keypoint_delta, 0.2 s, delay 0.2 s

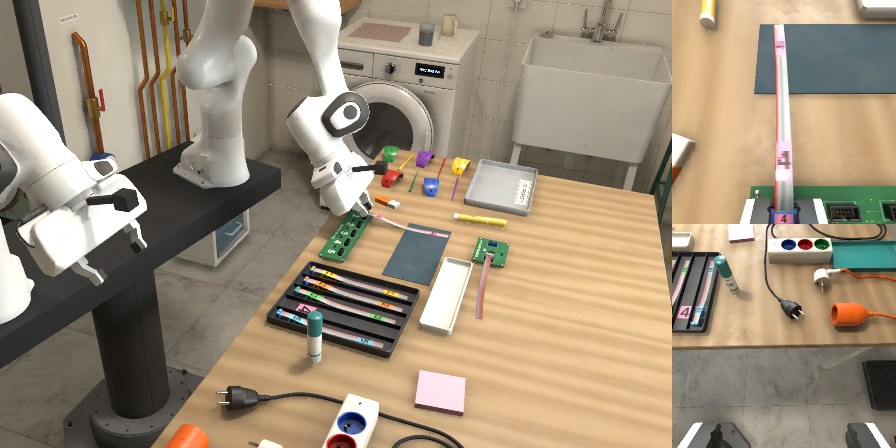R -309 539 787, 58 78 -23, -36 0 -93, 80. L 97 712 1286, 59 77 -22, -35 0 -94, 16. Camera 747, 2 51 86, 100 -4 0

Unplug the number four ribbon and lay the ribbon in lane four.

R500500500 L503447499505500515494500485
